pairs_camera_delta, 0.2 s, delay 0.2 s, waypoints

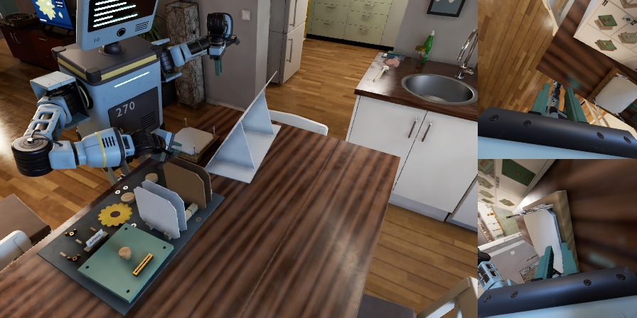R -246 -44 1228, 37 6 93, -29 96 6, 16. L -91 -399 1395, 1 79 62, -17 61 -78, 29. Base. Camera 780, 0 -78 -63

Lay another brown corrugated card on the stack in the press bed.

R: position x=-3 y=+4 z=-6 | L: position x=+0 y=+0 z=-1 rotation rx=+0.2 ry=-0.3 rz=-0.1 | base forward=+0 left=+0 turn_left=+0.0
